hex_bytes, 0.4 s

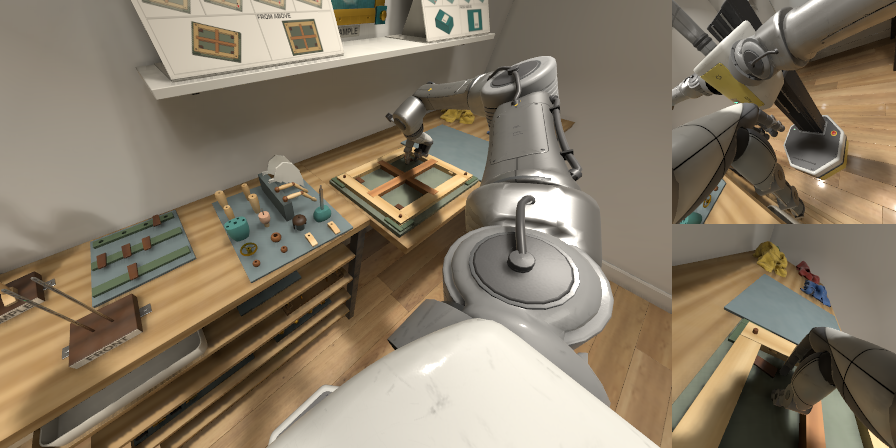R 304 465 808, -3 100 8, 87 -1 49, 13, tips 15 30 134, 16 71 135, 7 47 79, -11 43 71. L -440 281 -107, 0 100 0, -99 0 12, 104, tips 9 10 133, 25 -112 135, 6 -113 135, -11 -113 131. Base. Head -38 46. Camera 499, 0 72 69, 100 0 0

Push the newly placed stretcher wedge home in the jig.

7FA7A280183F8B578BE06800800800800800800800800800800800800800803802800800800000800800800800800800800800800800800800800800800800800
